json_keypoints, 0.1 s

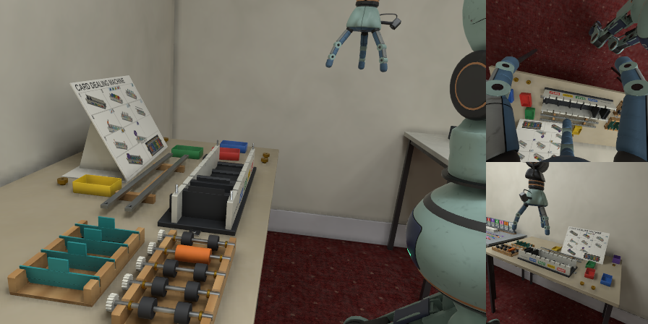R 257 -325 364, 0 0 -100, 0 100 0, 142, tips 0 -82 147, 71 41 147, -71 41 147. Base. Camera 115 774 368, 38 -88 -28, -91 -41 7
{"arm": {"points": [257.4, -324.5, 484.2, 257.5, -405.7, 364.3, 257.5, -243.6, 364.1], "thumb": [0.0, -81.8, 146.7], "index": [70.7, 40.8, 146.7], "middle": [-70.7, 40.7, 146.7]}, "base": [0.0, 0.0, 0.000]}

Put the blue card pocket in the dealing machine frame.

{"arm": {"points": [257.9, -325.0, 483.9, 258.0, -406.1, 364.0, 258.0, -244.0, 363.9]}, "base": [29.2, -30.2, 0.055]}
